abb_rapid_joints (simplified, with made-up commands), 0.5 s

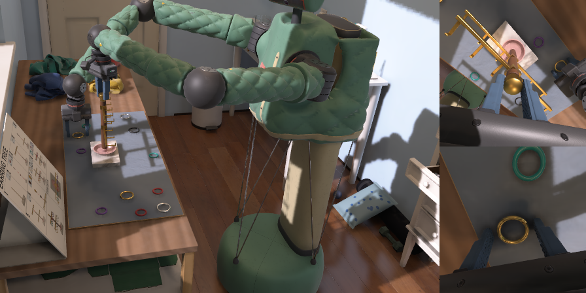R joints 102 26 -124 83 105 -63 -40, 892 -134 20, 0 -1 -100, -100 0 0, 62. L joints 102 30 -94 96 99 -90 -82, 801 40 260, 1 0 -100, 53 -85 0, 26. Torso joints 618. Base. Camera 933 1677 973, -30 -82 -49, -95 30 8
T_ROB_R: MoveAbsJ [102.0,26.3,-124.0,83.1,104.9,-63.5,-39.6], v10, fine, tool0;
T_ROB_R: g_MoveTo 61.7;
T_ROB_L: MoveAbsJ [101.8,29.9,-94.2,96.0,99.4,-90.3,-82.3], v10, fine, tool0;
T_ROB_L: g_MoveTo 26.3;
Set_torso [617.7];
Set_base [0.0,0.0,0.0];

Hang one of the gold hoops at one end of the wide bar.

T_ROB_R: MoveAbsJ [102.0,26.4,-123.9,83.0,105.0,-63.6,-39.7], v10, fine, tool0;
T_ROB_R: g_MoveTo 37.0;
T_ROB_L: MoveAbsJ [101.7,29.9,-94.3,95.9,99.4,-90.3,-81.6], v10, fine, tool0;
T_ROB_L: g_MoveTo 42.7;
Set_base [0.0,-0.1,0.0];
